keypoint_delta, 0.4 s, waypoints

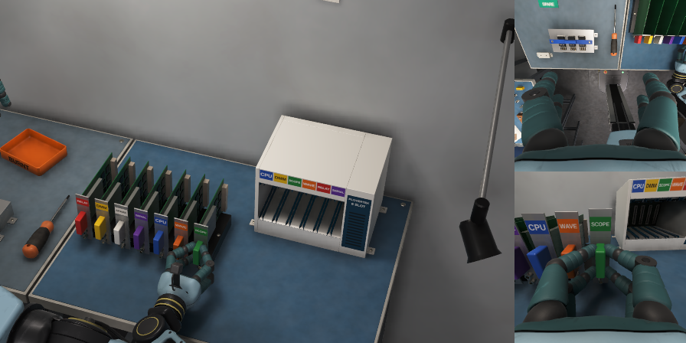R -98 1250 1166, 30 0 96, 96 3 -30, 5, tips 19 -10 129, 19 11 130, -19 11 130, -19 -10 130. L -517 930 1252, 0 100 0, 95 0 -30, 112, tips 19 66 131, 19 -66 131, -19 -66 131, -19 66 131. Base. Camera 2197, 1 66 75, 100 -2 0

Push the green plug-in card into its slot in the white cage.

R507474473505499499495499502t500537470i500452449m500452449r500548448 L500500500500500499500500499 B500500500
